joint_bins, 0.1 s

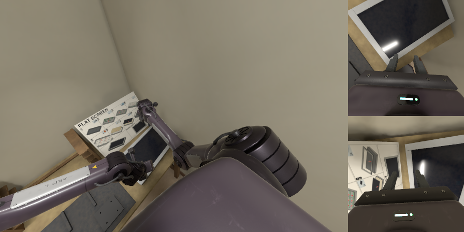R joints 28 2 3 69 9 -82 -113, 642 -275 134, 25 -3 -97, -95 -19 -24, 51. L joints 77 9 -112 103 -49 -34 152, 376 -97 136, 28 -29 -91, -41 -90 16, 42. Torso joints 896. Base. Head -43 47. Camera 113 -55 781, 50 -46 -73, -68 -73 0

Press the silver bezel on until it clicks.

127 128 127 133 128 124 128 140 129 129 130 132 124 128 131 138 128 128 128 128 128 128
